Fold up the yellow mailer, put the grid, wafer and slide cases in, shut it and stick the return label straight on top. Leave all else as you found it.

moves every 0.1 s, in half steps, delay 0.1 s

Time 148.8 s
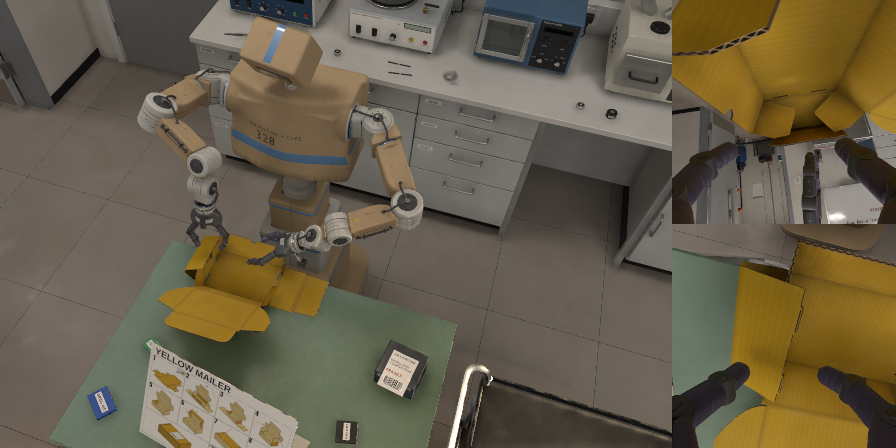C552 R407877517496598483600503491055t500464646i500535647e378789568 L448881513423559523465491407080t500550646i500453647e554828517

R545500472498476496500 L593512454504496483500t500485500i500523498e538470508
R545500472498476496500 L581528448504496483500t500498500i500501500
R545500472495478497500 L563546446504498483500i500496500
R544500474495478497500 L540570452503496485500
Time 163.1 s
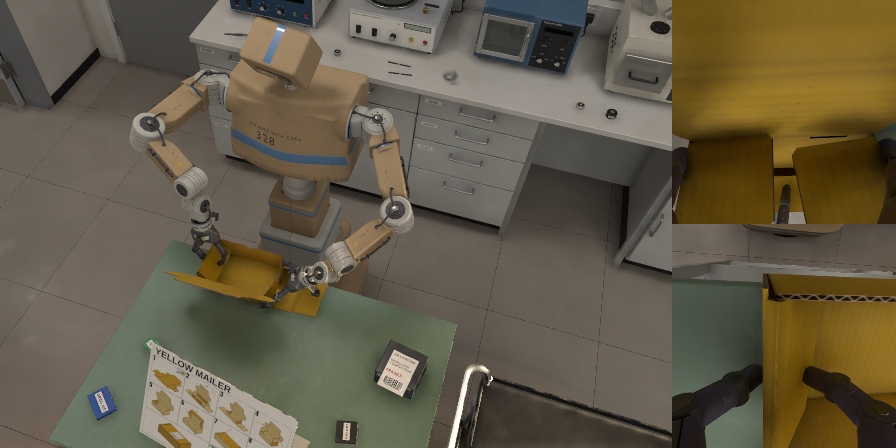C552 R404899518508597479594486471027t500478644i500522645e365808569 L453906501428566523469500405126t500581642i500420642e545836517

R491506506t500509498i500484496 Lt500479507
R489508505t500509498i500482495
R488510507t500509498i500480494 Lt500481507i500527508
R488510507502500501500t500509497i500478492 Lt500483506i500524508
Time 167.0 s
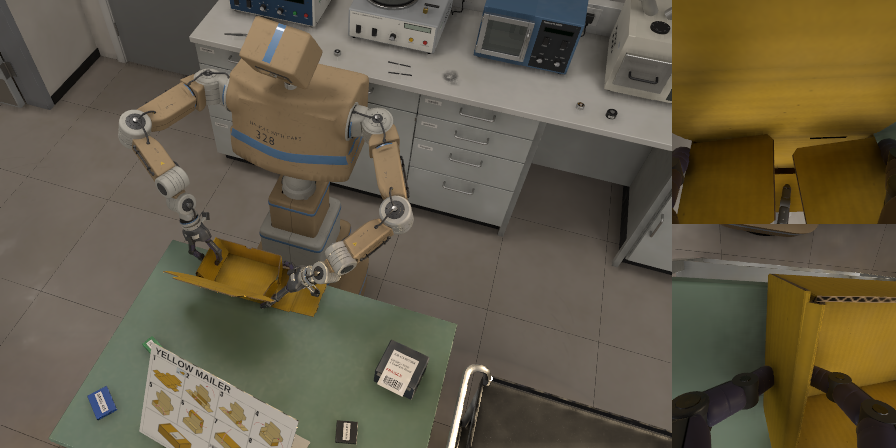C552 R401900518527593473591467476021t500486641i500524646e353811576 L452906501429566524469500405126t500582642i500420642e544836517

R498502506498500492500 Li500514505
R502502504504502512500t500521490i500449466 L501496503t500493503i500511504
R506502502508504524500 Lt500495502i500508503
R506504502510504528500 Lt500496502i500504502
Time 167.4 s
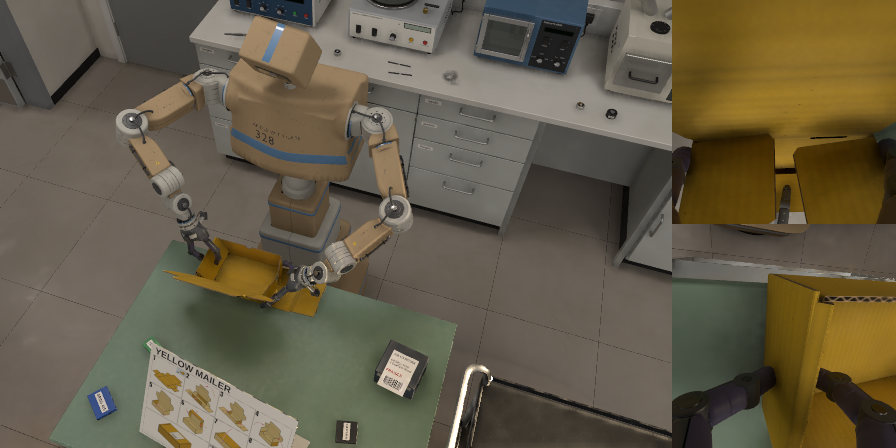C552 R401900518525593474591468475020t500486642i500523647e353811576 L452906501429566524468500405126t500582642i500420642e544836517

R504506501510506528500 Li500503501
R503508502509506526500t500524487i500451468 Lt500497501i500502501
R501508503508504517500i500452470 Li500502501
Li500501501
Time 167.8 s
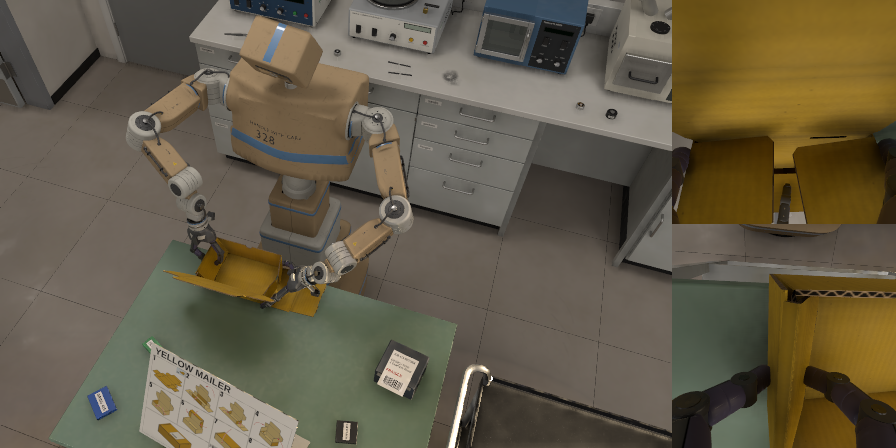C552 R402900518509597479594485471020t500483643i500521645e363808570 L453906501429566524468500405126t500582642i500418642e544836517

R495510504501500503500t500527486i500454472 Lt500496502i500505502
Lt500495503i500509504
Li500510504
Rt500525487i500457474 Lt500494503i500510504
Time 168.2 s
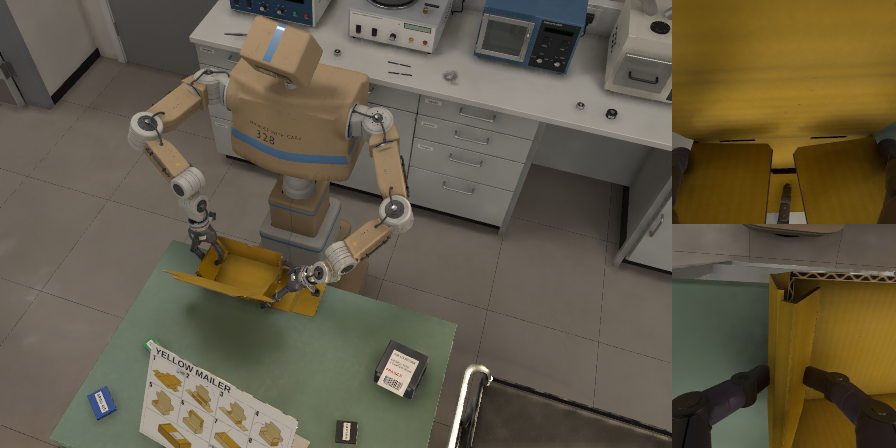C552 R402900518509597478595485471021t500483643i500521645e363808570 L453906501429566524468500405126t500582642i500418642e544836517

R495508504t500521490i500462480 Lt500495502i500508503
R495506504t500518492i500465483 Li500507503
Rt500516494i500468486 Lt500496502i500506503
Rt500515494i500470487 Lt500495502i500509504
Rt500514494i500472488 Lt500494503i500511505
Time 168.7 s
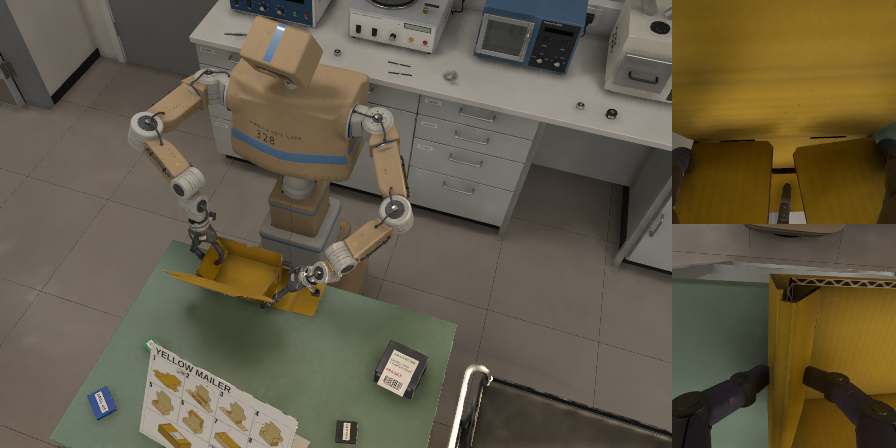C552 R402899518509597479595485471021t500483644i500521645e363808570 L453906501429566524469500405126t500582642i500418642e544836517

Rt500514495i500473490 Lt500495502i500509504
Rt500517493i500469487 Lt500496502i500507503
R495508504t500527485i500456474 Li500505502
R495510504t500528484i500455472 Lt500497502i500504502
R495512504t500529484i500454472 Lt500497501i500503501
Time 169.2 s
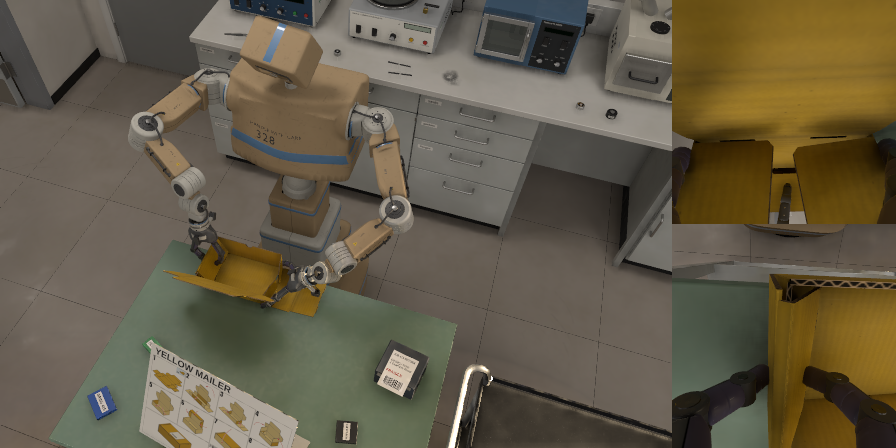C552 R402900518508597479595485471021t500483644i500521645e363808570 L453906501429566524468500405126t500582642i500419642e544836517

Li500502501
R497512505 Lt500497501i500501501
R497514505 Li500504502
R497516505 Lt500495503i500509504
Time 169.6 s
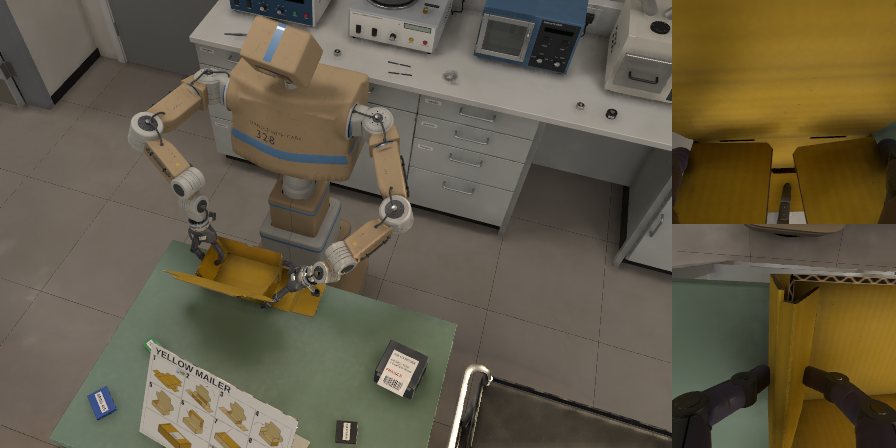C552 R402900518509597478595485471020t500484643i500521645e363808570 L453906501429566524468500405126t500582642i500417641e544836517

Lt500496502i500508503
Li500506503
Li500505502
Li500506503
Li500507503
R497516505502500501500 Li500508503
R495512504498498492500
R494508506496496481500
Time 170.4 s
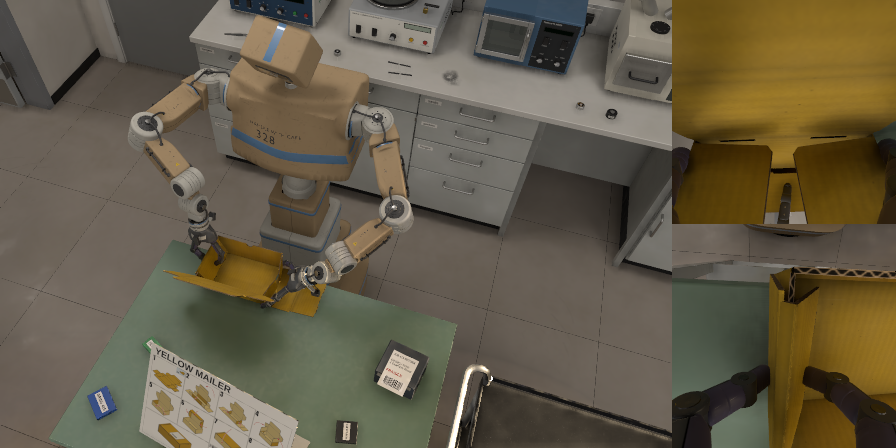C552 R402900518510597478594484471020t500484643i500520645e363808570 L453906501429566524468500405126t500582642i500418642e544836517

R493506507492496476500 Lt500494503i500511505
R493506507492496473500 Lt500492504i500515506
R494504506492494473500t500525487i500452470 Lt500490504i500517506
R496502507492494476500i500451468 Lt500492503i500514505
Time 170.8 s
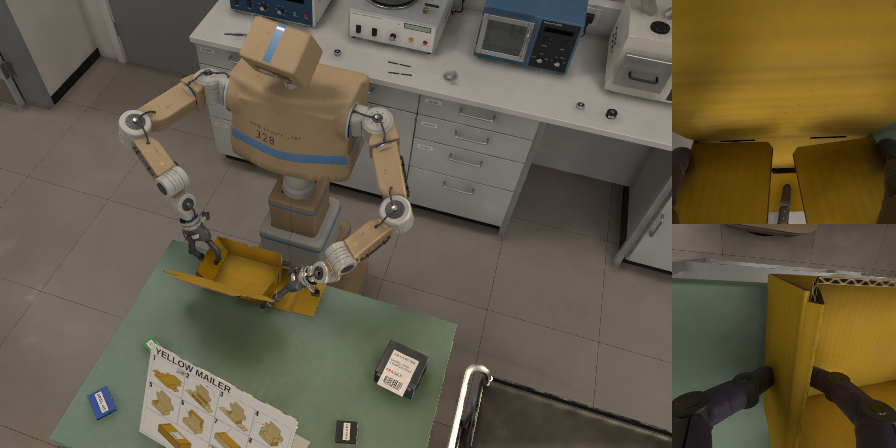C552 R401900518529592473590465476019t500487642i500523647e351813578 L453906501429566524468500405126t500581642i500420642e544836517

R499502504497498493500 Lt500494502i500511504
R502502504504502512500t500522489i500450466e523488480 Li500510504
R506502502509504523500 Lt500493503i500512505
R506504502509506526500
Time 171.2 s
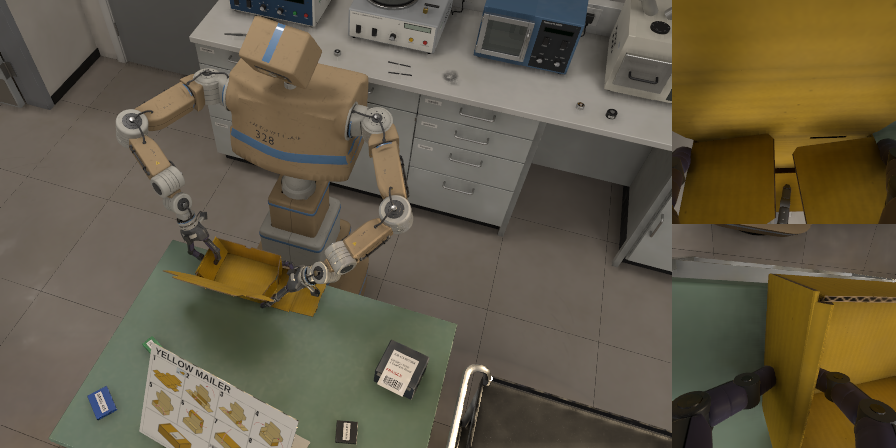C552 R401900519525593474592469475019t500487642i500522646e353811576 L452906501429566524468500405126t500581642i500420642e544836517

R506506502508506527500
R504508501508504527500 Lt500494503i500510504
R502508501507502519500t500525487i500453469 Lt500495502i500508503
Lt500496502i500506502
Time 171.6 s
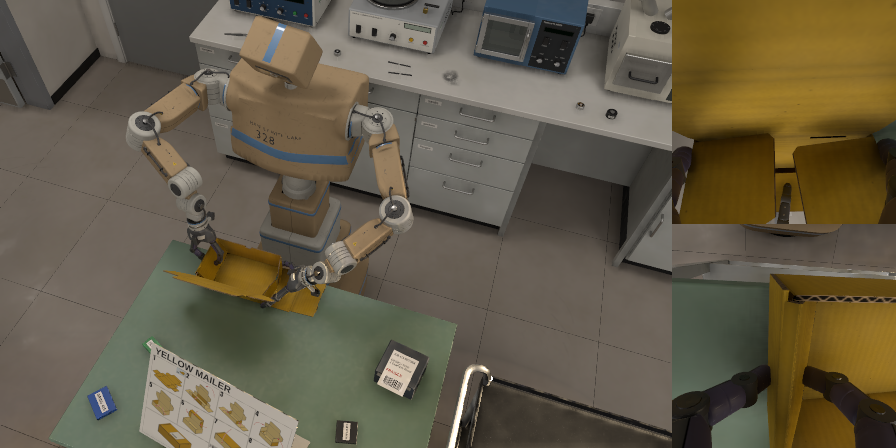C552 R402900518509597478595484472019t500484643i500520645e361809571 L453906501429566524468500405126t500581642i500420643e544836517

Rt500527485i500455471 Lt500497502i500503502
Li500502501
R498508503t500525487i500457474 Lt500496502i500504502
R503502502t500520491i500464481 Li500504502
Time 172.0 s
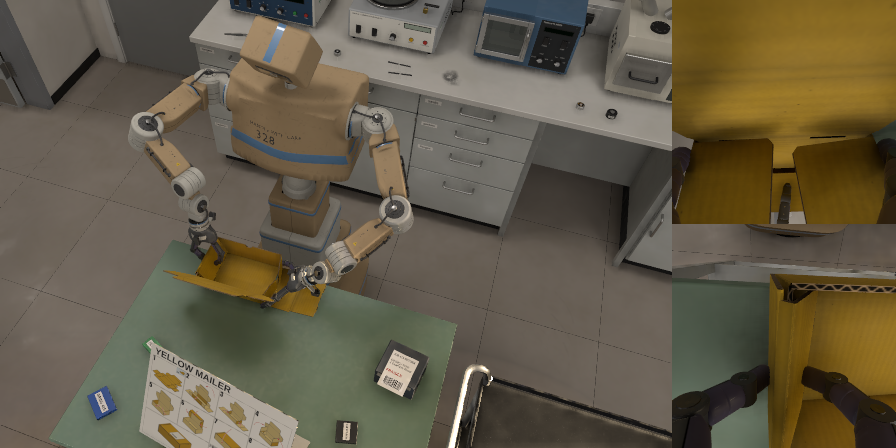C552 R402900518508597479595486471019t500484643i500520644e363808569 L453906501429566524469500405126t500582642i500418642e544836517

R510496499t500514495i500472488 Lt500497501i500503501
R512496501t500511496i500476491 Lt500498501i500502501
R508496503500498500500t500510496i500481493 Li500502501
Rt500510497i500485495 Lt500497502i500506503
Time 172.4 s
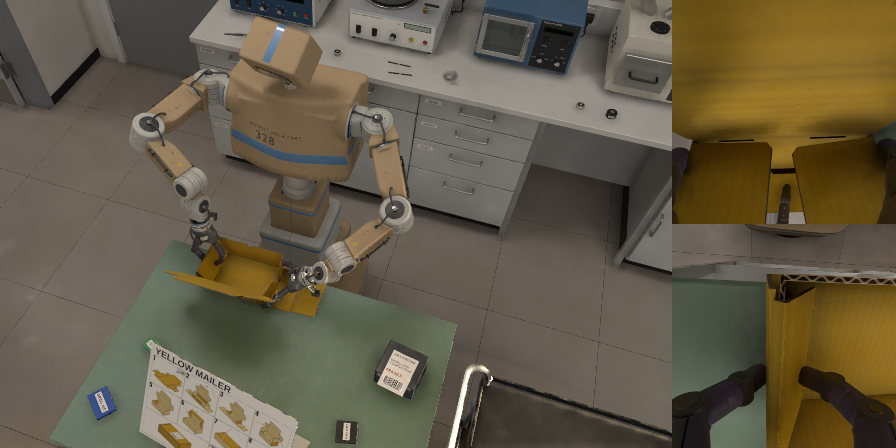C552 R403899518507597479595487471021t500480645i500517645e364808569 L453906501429566524469500405126t500582642i500417641e544836517

Rt500510497i500488496 Lt500495502i500510504
Rt500509498i500490497 Lt500494503i500511505
Rt500508498i500491497 Lt500486505i500524508
Lt500475508i500539509
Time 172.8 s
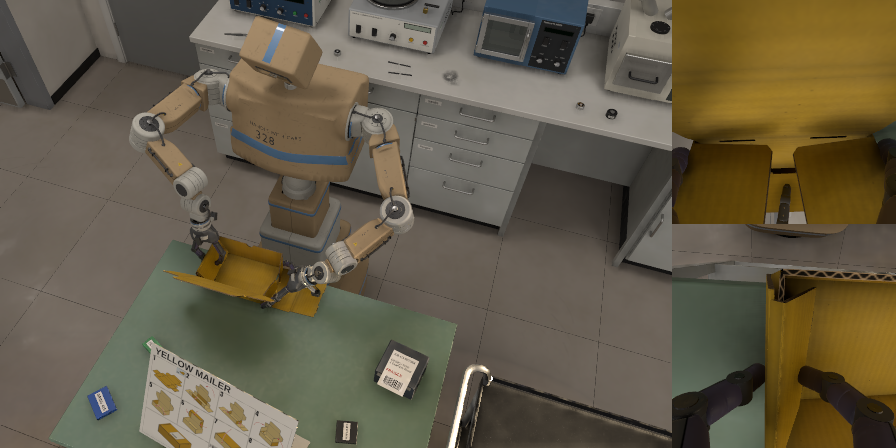C552 R403899518508597479595487471022t500479646i500518645e364807569 L453906501429566524469500405126t500581642i500419642e545836517

Ri500491497 Lt500470508i500547508
Ri500492497 Li500546508
hold
Rt500508497
Ri500492498
Ri500493498
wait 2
Lt500483506i500527508
Lt500497501i500504502
Lt500502499i500498499
Lt500503498i500497498
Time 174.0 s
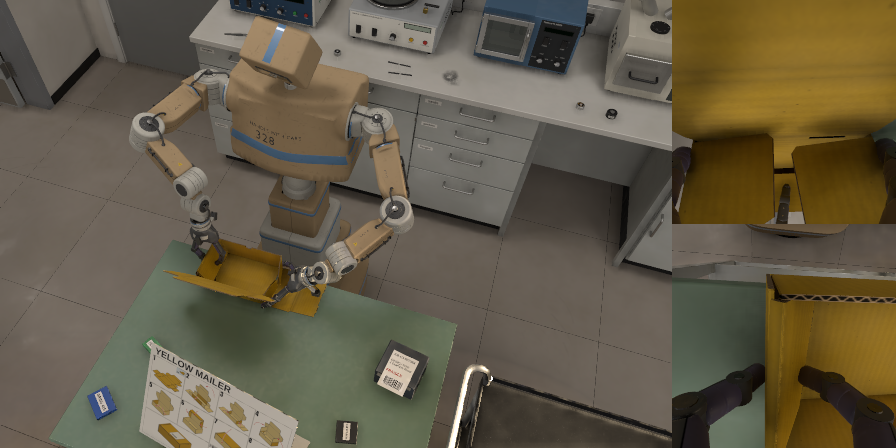C552 R403899518508597479595487472022t500479645i500518645e364807569 L453906501429566524469500405126t500581642i500419642e545836517

hold
Lt500501499
L498498503i500501500
L494496506
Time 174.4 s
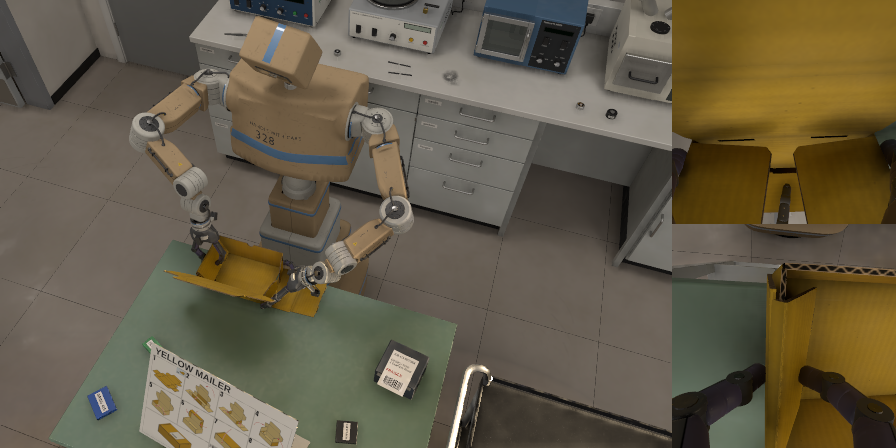C552 R403899518508597479595486472022t500479645i500518646e364807569 L452906501429566524468500405126t500584640i500416640e544836517

R501500503 L493496507i500498499
Lt500496502i500504502
Lt500490505i500513506
Lt500484507i500524509
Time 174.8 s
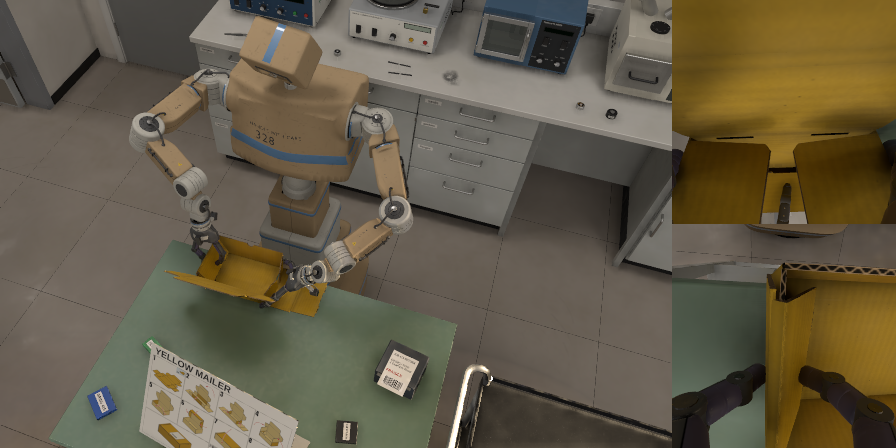C552 R403899518508597479595486472022t500479645i500518645e364808569 L452906502429566524469500405126t500583640i500415639e544836517

Lt500483507i500526509
Rt500506498i500495498 L497498505500500500500t500480507i500530509
R504496501499500497500t500502500i500499500 Lt500474508i500539509
R507496500498500496500t500499500i500501500 Lt500473508i500541509
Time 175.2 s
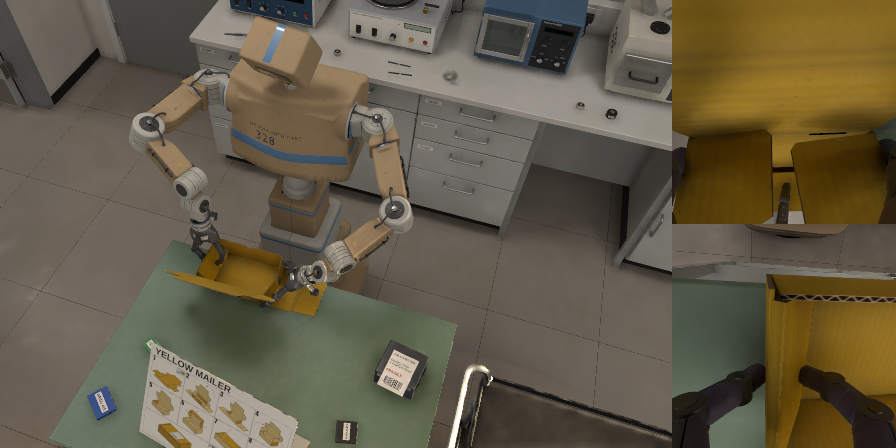C552 R403899518508597479595486472023t500479645i500518645e364808569 L452906502428566524469500405126t500580642i500419641e544836517

R509494501497498493500t500497500i500504500 Li500542509
R509494501497498491500t500497499i500507500 Lt500475507i500541508
R509492501496498488500t500494500i500511501
R506492502496498488500t500495500i500511501
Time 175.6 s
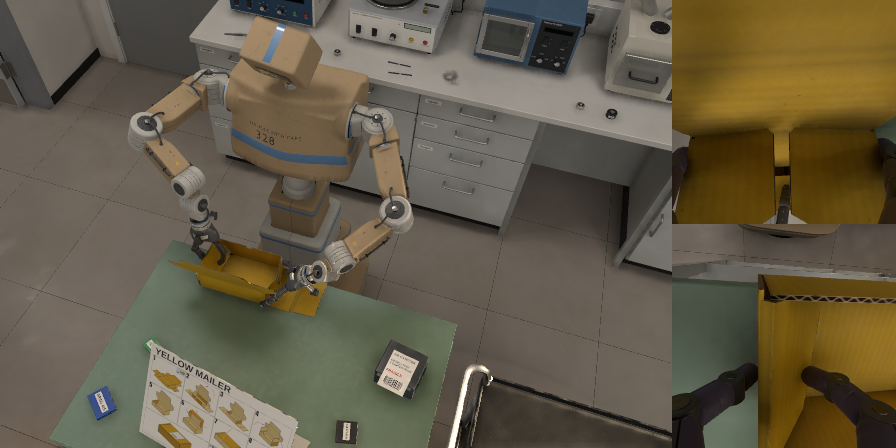C552 R405898518514596477594480473038t500470646i500525646e362808570 L452906502428566523469500405126t500578643i500421642e544836517

R503494502498498492500t500497500i500506501
Ri500502500
hold
R501498503498500499500t500502500i500499500
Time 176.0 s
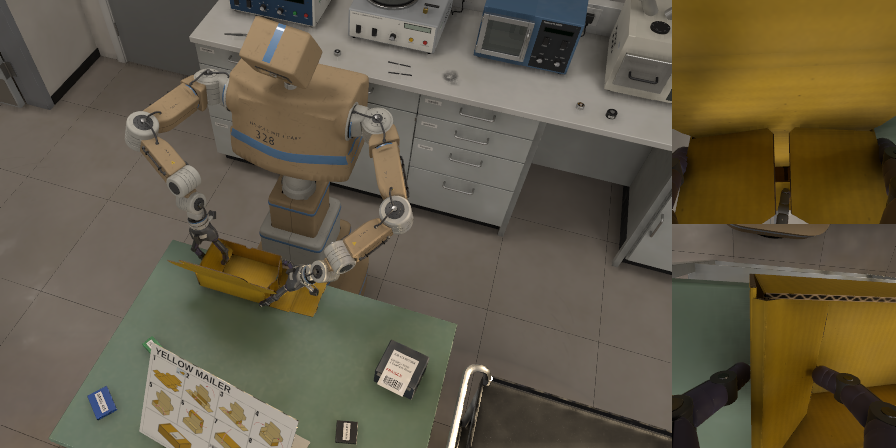C552 R405898518517596477594477474048t500465646i500530646e360809571 L451906502428566523469500405126t500578643i500421642e544836517

Rt500503500
hold
R499498502t500501500i500495500
R498500503502500504500t500500499
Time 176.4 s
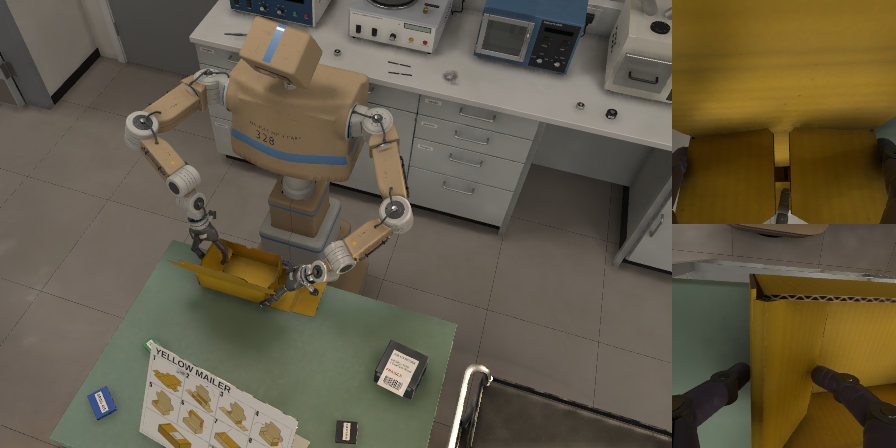C552 R405898518518596476594476474047t500466646i500529646e359809572 L451906502428566523469500405126t500578643i500421642e544836517

R496504502503502507500t500499500i500495500
R495508504503502509500t500501500i500500501
R493508503502502511500t500507499i500492498
R493506503502502511500
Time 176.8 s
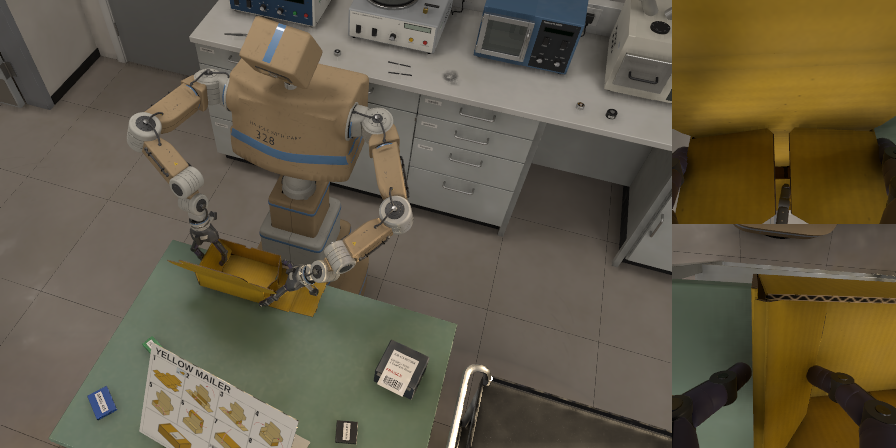C552 R404899518513597478594481473044t500466646i500527647e362809570 L451906502428566523469500405126t500578643i500421642e544836517

R493506503502502508500t500506499i500491498
R494506506t500504500i500493499e511496495
R492506504t500504500i500492499e504500498
R492502504t500505499i500492498
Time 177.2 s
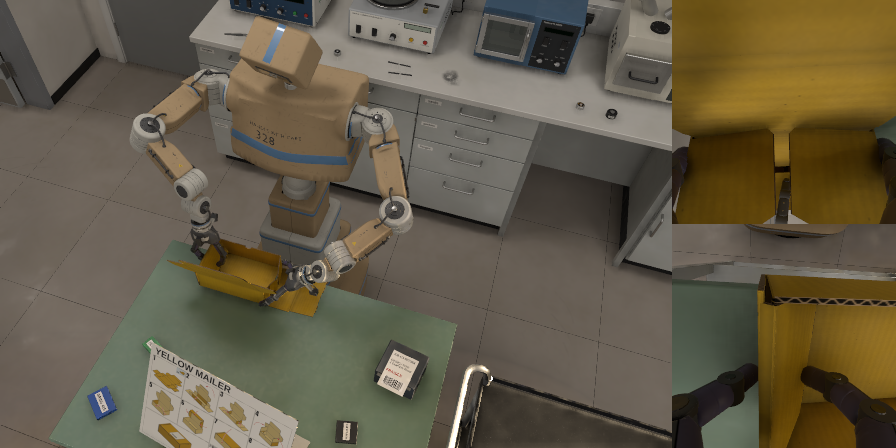C552 R403901518508597479595486472029t500474645i500520646e365808569 L451906502428566523469500405126t500578643i500421642e544836517

R491502506t500506499i500490497 Li500542508
R491504506t500507499i500489497
R492502504t500506499i500488497
R495502504t500506499i500488496
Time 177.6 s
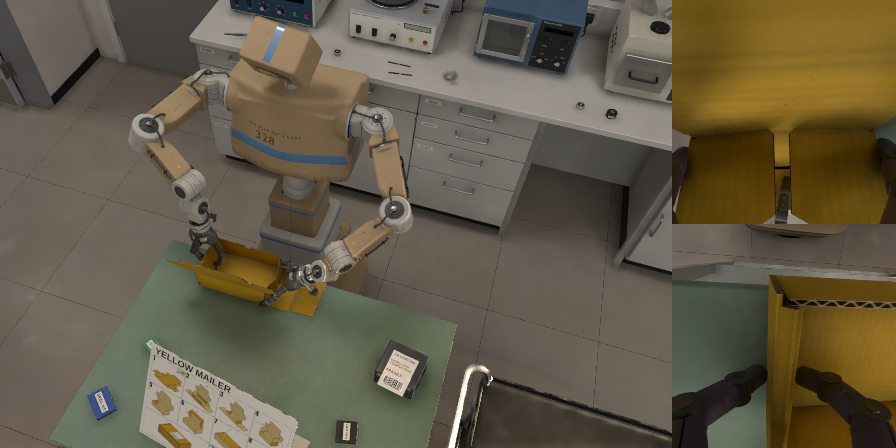C552 R402902518508597479595486472016t500481644i500514645e363809569 L451906502428566523469500405126t500578643i500421642e544836517

R495500504t500507499i500488496
Rt500508498i500488496
Rt500508498i500488496
Rt500508497i500487495
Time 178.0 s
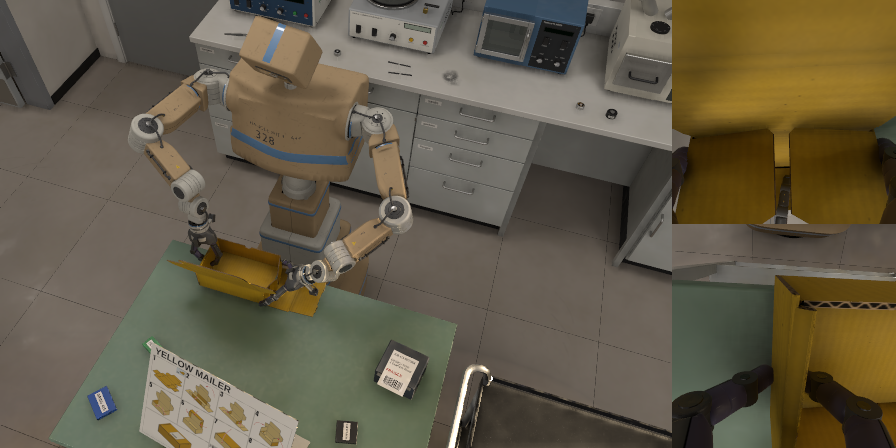C552 R401902519508597479595486472006t500485644i500508644e363809569 L451906502428566523469500405126t500578643i500421642e544836517

Rt500509497i500486494
Rt500511496i500485493
Rt500512496i500484492
Rt500513495i500482491
Rt500514494i500481490
R501498503t500514494i500479489
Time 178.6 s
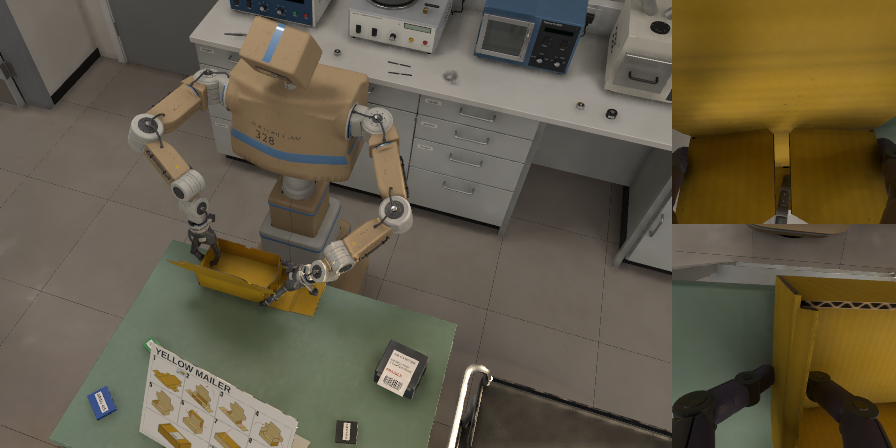C552 R401902519508597479595486472003t500487644i500507644e363809569 L451906502428566524468500405126t500578643i500421642e544836517

Rt500515493i500478488 Lt500476506i500543508
hold
Rt500517492i500476486
hold
Rt500518491i500474485 L503500502t500477507i500541508
Rt500519491i500473484 L508500503t500489504i500519506
Rt500520490i500472483 L514498500501500503500t500501500i500499500
Ri500470482 L520496499t500502500i500497499
Rt500520490i500469480 L524494497501500503500t500503499i500495497
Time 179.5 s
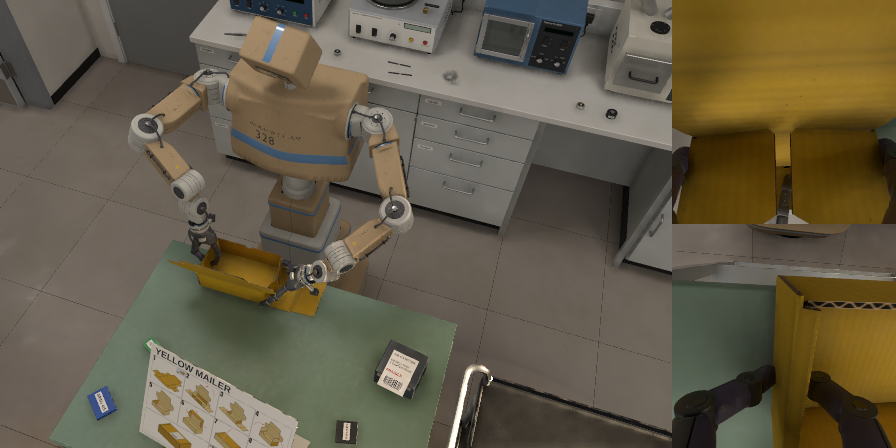C552 R401902519508597479595486472003t500488644i500507645e363809569 L452906502428565524468500405126t500580642i500420642e546836517

Rt500521489i500468479 L522492500502500504500t500514490i500486492
Ri500467478 L519494501502500504500t500512492i500488493
Rt500522488i500466477 L519494501501500503500t500507495i500494496
L519494501501500503500i500501500
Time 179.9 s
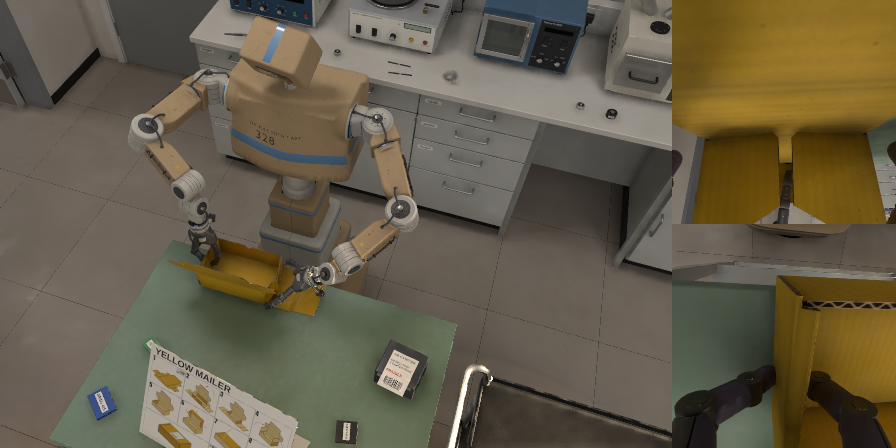C552 R401902519508597479595486472002t500488644i500507645e363809569 L457905501426563525469500405126t500592635i500409636e550836518

Rt500523487i500465475 L514494500501500503500i500502501
Rt500524486i500464474 Lt500499501
Rt500525485i500463473
hold
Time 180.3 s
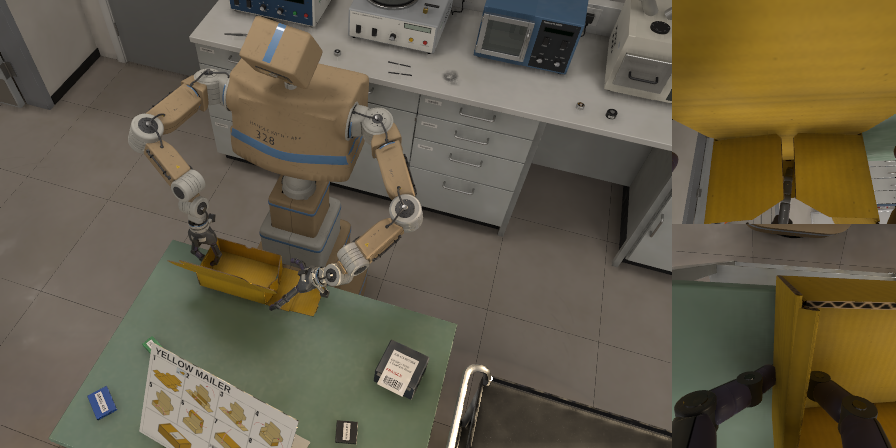C552 R401902519508597479595486472002t500488644i500507644e363809569 L459905501425562525469500405126t500591635i500410636e551836518

Rt500526485i500461471
hold
Rt500527484i500460469
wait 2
L504460522498500503500t500491506i500506505
L507426543497502505500t500486509i500511508
L495412554494502508500t500486509i500511508
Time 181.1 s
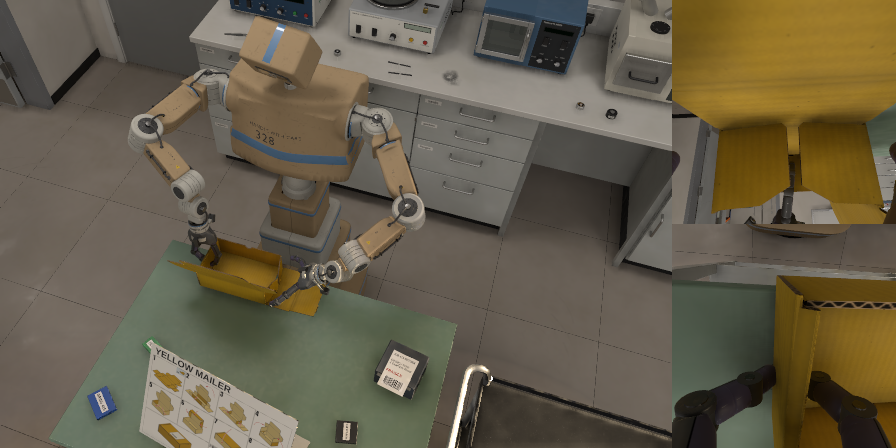C552 R401902519508597479595486472002t500488644i500507644e363809569 L460898505424561524468498405126t500584641i500414640e557833519

L470424552495504511500t500489505i500513507
L438446542495504511500t500491502i500514504
L412466530495504511500t500493501i500513503e447506481
L399472528495504511500i500513501e434508480
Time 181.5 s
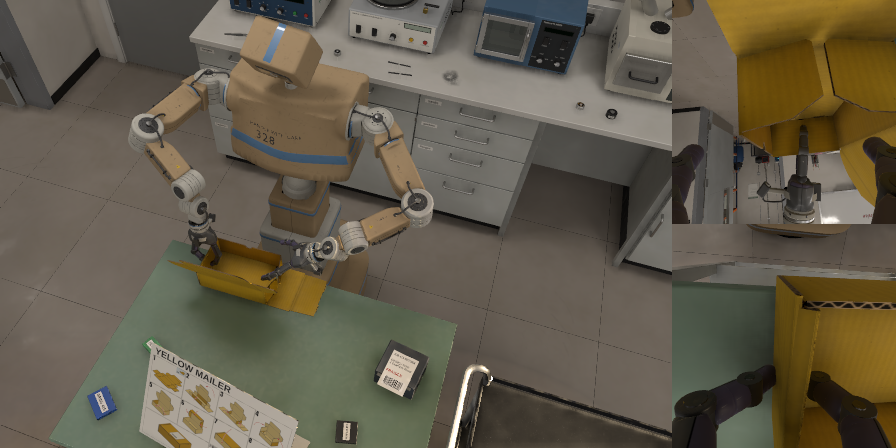C552 R401902519508597479595486472002t500488644i500507644e363809569 L449886513420556524466492406123t500570646i500431647e555832518

L403474529495502511500t500497500i500511500e432508483
L406480533493502510500t500494500i500504500
L404490535494500508500t500490500i500504500
L403498533496500507500t500497501i500507501
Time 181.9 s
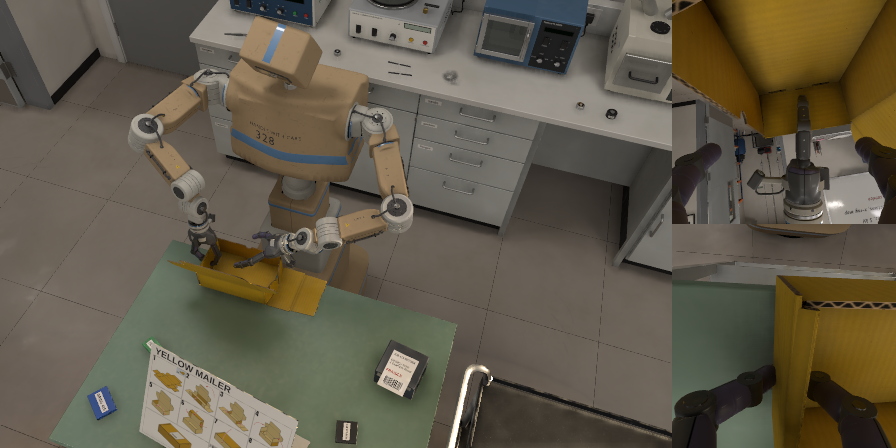C552 R401902519508597479595486472002t500488644i500507644e363809569 L429883519417551523465486407107t500563646i500440647e540834516

Rt500528483i500459468 L401504532497500505500t500487503i500527501
L415508530498500503500t500499499i500500499
L430510525498500503500t500499499
L453512519t500503498
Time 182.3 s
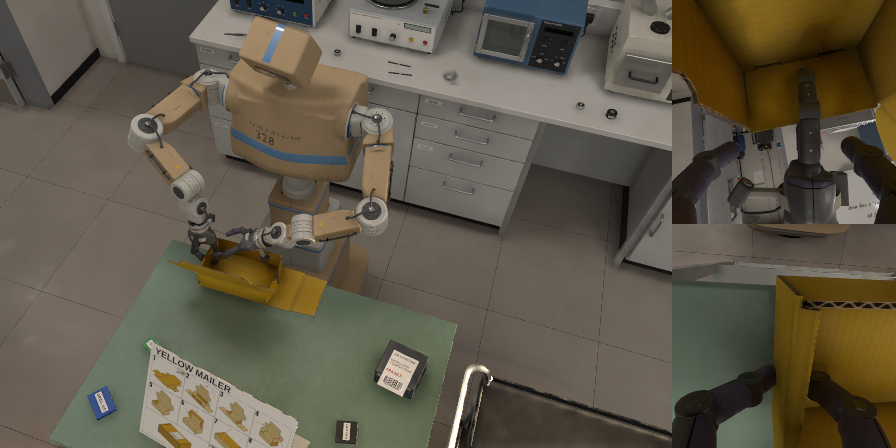C552 R401902519508597479595486472002t500488644i500507644e363809569 L411884525416549523465484408093t500558647i500448647e524838517

L469514513
L486518507i500498500
L493518503
L498514496
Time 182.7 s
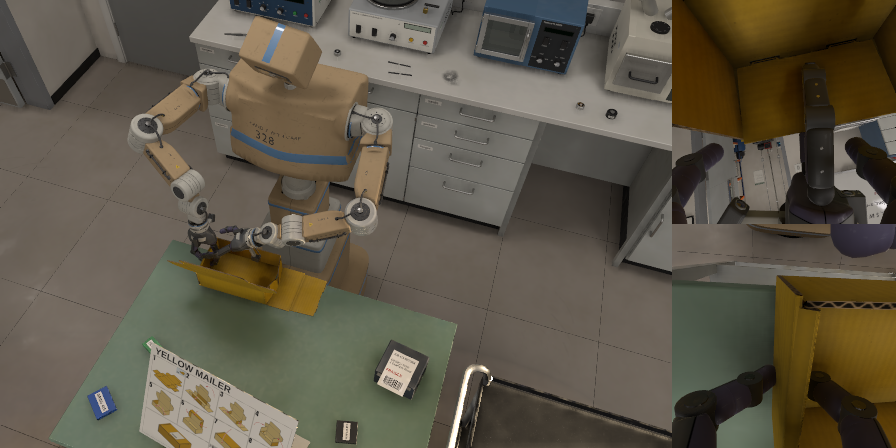C552 R401902519508597479595486472002t500488644i500507644e363809569 L406888526416549523465484408099t500558646i500442647e519841518

L497506493
L498502489
L498500489
L498504492
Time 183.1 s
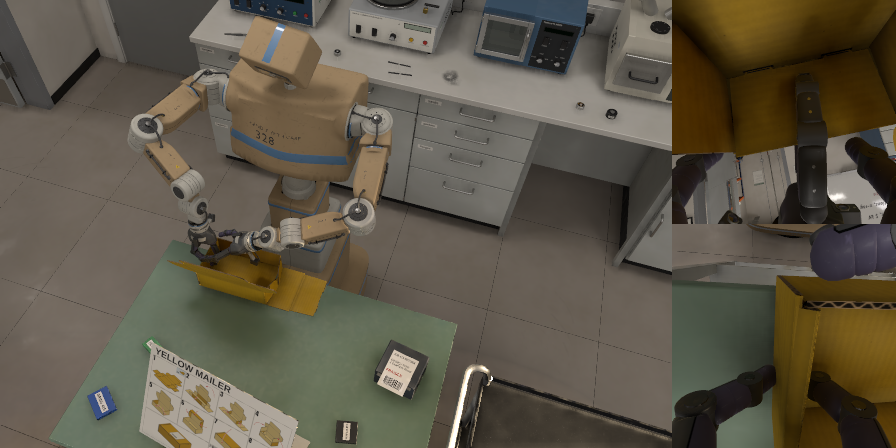C552 R401902519508597479595486472002t500488644i500507644e363809569 L405890524416549523465484408099t500558646i500442647e518841519

L499506497
L502510501
L503510502
L503514502
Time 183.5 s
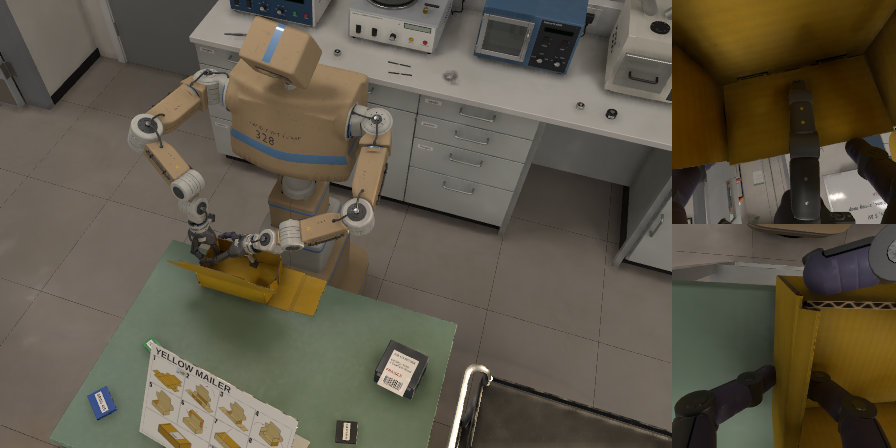C552 R401902519508597479595486472002t500488644i500507644e363809569 L405891524415548523465483408100t500559646i500442647e518842519

L503516502
L503516502
hold
Lt500498500
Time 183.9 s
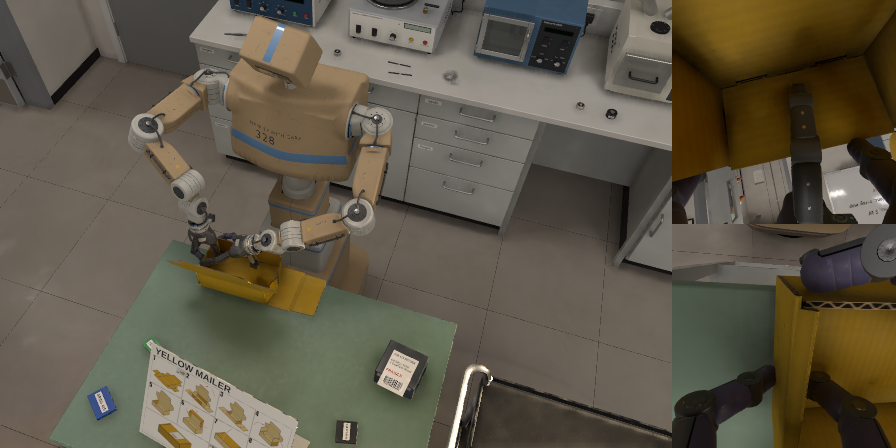C552 R401902519508597479595486472002t500488644i500507644e363809569 L405892524415548522466481408101t500560646i500442647e518843519

hold
Rt500525485i500462471
Rt500520490i500468479 Lt500497501
Rt500515493i500474485
Rt500512495i500478488
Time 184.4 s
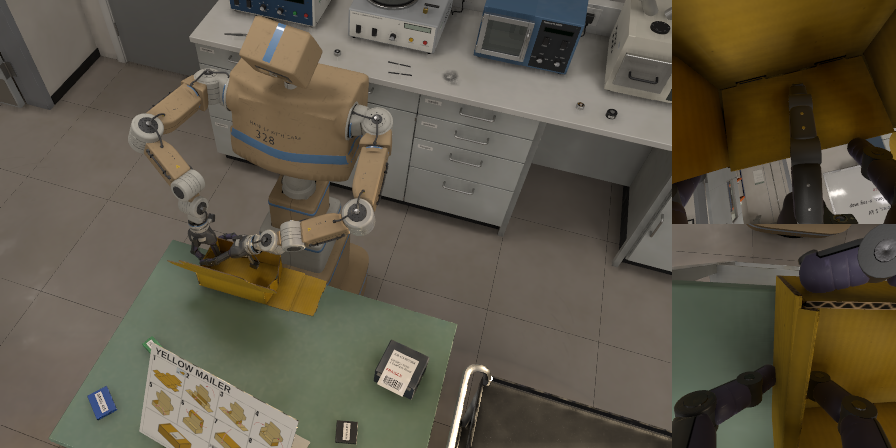C552 R401902519508597479595486472002t500488644i500507645e363809569 L405892523415548522466481408101t500560645i500442647e518843519

R501498503502500501500t500510496i500481490
R501500503503500507500t500509497i500484492 Lt500496502
R502502501504500515500t500508497i500485493
R503502502505500518500t500507497i500486493 L503512502
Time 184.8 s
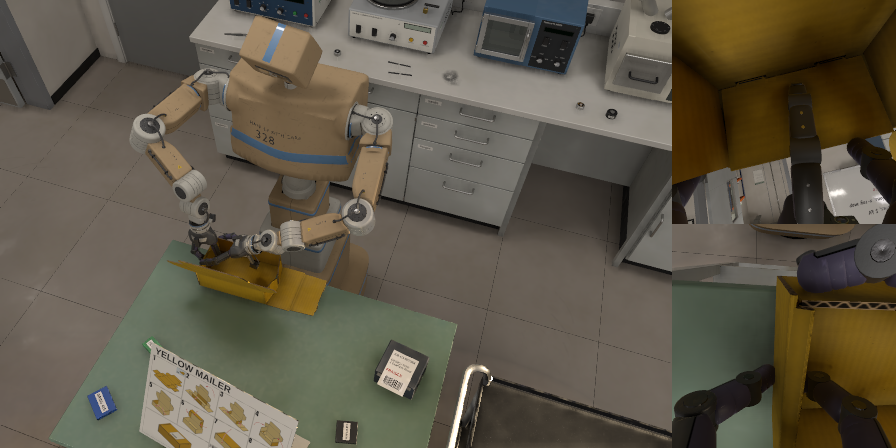C552 R401902519503598481595491472003t500487645i500507645e366809568 L405892523415548522466480408101t500560646i500442647e518843519

R503504502507500519500i500487494 Lt500496501
R502504501505500518500t500507497i500488494
R501504503504502515500i500489495
R501506503t500507498 Lt500496501
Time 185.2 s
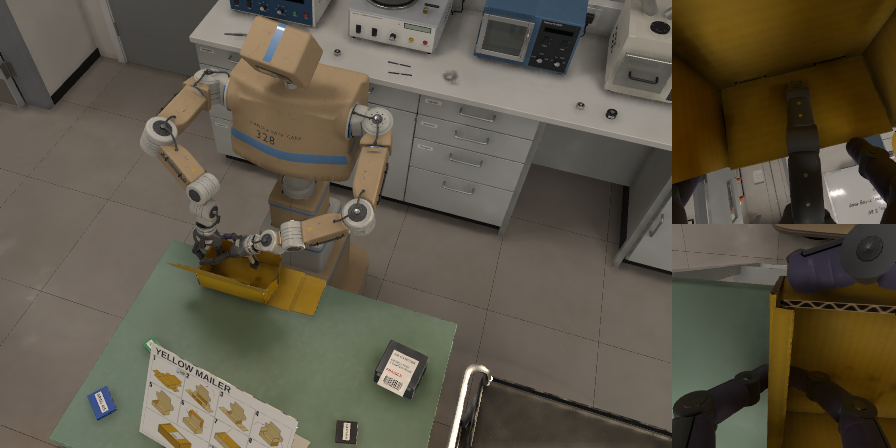C552 R401903519491598484596504471004t500486644i500507644e375808564 L405892523415547522466481408101t500559646i500442647e518843519

R499506502502500504500i500490496 Lt500495500
R498506503
R498508503i500491496 Li500501500
Rt500507497
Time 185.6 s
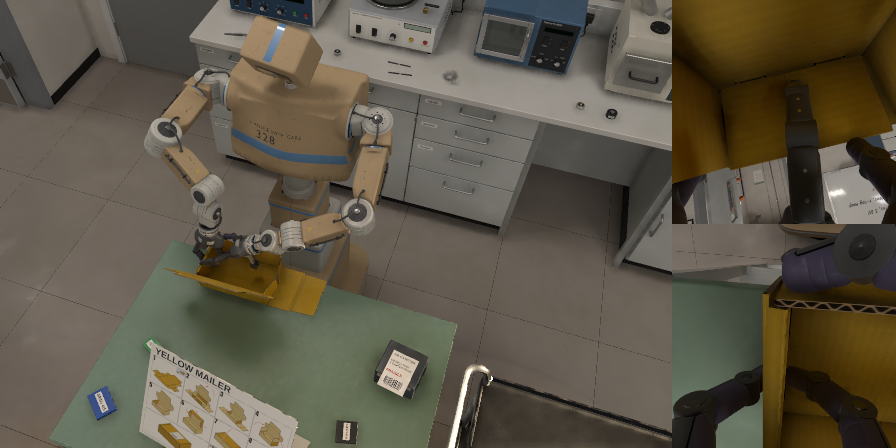C552 R401903519490598485596506471004t500486645i500506644e377808563 L405892523415547522466481408101t500559646i500441647e518843519

hold
Ri500491497
hold
Rt500509496i500488495
Rt500516493i500479489 Lt500494501i500502500
Rt500518492i500476487
hold
Ri500476487
R499506502
hold
Lt500494502
hold
